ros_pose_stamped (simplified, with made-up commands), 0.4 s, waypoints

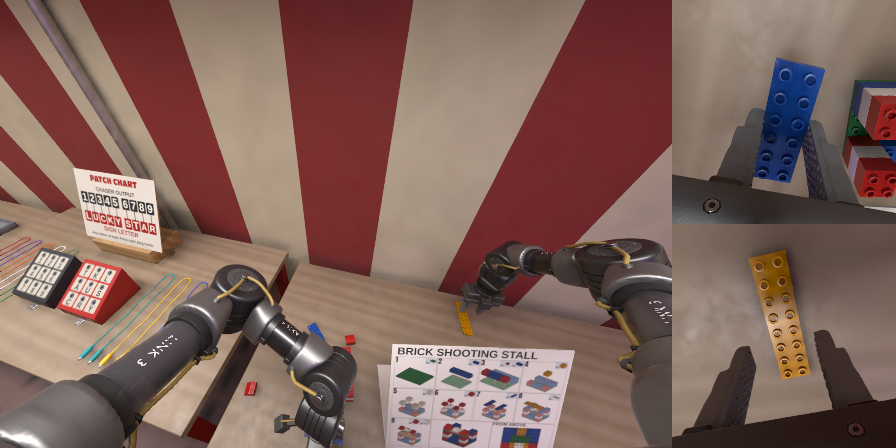R 503 -534 68, 0 0 -100, -26 -96 0, 46. L 228 9 84, 0 0 -100, 96 -28 0, 31. Base. Head -6 40. Camera 135 -10 825, 76 -8 -64, -10 -99 0
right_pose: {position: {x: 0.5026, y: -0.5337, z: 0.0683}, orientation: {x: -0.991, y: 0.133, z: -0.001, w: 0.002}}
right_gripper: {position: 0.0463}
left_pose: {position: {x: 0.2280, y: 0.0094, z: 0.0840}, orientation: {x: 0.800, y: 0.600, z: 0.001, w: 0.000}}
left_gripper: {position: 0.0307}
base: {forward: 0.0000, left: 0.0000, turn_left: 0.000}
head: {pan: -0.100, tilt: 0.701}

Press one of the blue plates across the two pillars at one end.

right_pose: {position: {x: 0.5026, y: -0.5333, z: 0.0689}, orientation: {x: -0.991, y: 0.133, z: -0.002, w: 0.002}}
left_pose: {position: {x: 0.3850, y: -0.0300, z: 0.1293}, orientation: {x: 0.744, y: 0.668, z: 0.001, w: 0.002}}
left_gripper: {position: 0.0001}
base: {forward: 0.0002, left: 0.0000, turn_left: 0.000}
